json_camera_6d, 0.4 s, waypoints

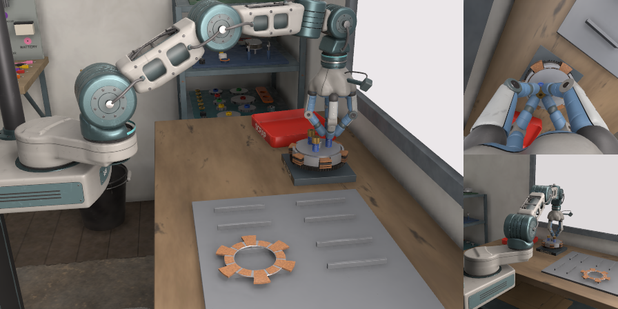R 239 -61 1285, 2 91 41, -100 -2 9, 13, tips 0 -16 157, 16 0 157, 0 16 157, -16 0 157. Base. Camera 582, -2 -91 -41
{"arm": {"position": [0.239, -0.061, 1.285], "rotation": [-0.092, 0.406, -0.909, -0.996, -0.021, 0.091], "gripper": 0.013, "thumb": [0.000, -0.016, 0.157], "index": [0.016, 0.000, 0.157], "middle": [0.000, 0.016, 0.157], "ring": [-0.016, 0.000, 0.157]}, "base": [0.000, 0.000, 0.000]}

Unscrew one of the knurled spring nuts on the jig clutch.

{"arm": {"position": [0.239, -0.062, 1.284], "rotation": [-0.031, 0.407, -0.913, -0.999, 0.004, 0.036], "gripper": 0.000, "thumb": [0.000, -0.006, 0.151], "index": [-0.003, -0.001, 0.147], "middle": [-0.002, 0.000, 0.148], "ring": [0.003, -0.001, 0.147]}, "base": [0.000, 0.000, 0.000]}
